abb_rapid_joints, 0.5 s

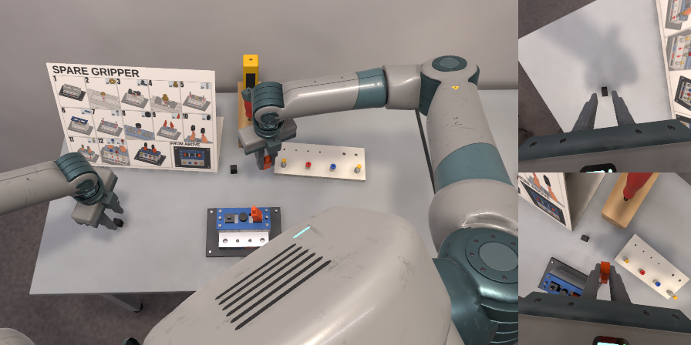R joints 68 34 -94 106 68 -79 69, 537 -144 111, 0 0 -100, 9 -100 0, 20. L joints 78 44 -117 104 70 -58 -53, 529 270 55, 0 0 -100, 86 -51 0, 34. Torso joints 929. Base. Camera 72 36 1053, 42 -15 -90, -31 -95 1
T_ROB_R: MoveAbsJ [68.2,34.3,-94.1,106.0,67.7,-79.3,69.0], vmax, fine, tool0;
T_ROB_R: g_MoveTo 20.5;
T_ROB_L: MoveAbsJ [77.9,44.2,-117.1,103.7,70.3,-58.2,-53.2], vmax, fine, tool0;
T_ROB_L: g_MoveTo 34.5;
Set_torso [929.5];
Set_base [0.0,0.0,0.0];

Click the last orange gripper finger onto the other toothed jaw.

T_ROB_R: MoveAbsJ [69.7,29.5,-97.4,110.7,67.0,-80.4,54.5], vmax, fine, tool0;
T_ROB_R: g_MoveTo 10.6;
T_ROB_L: MoveAbsJ [77.6,44.5,-117.1,103.1,70.4,-57.9,-54.0], vmax, fine, tool0;
Set_base [-0.1,0.0,0.0];
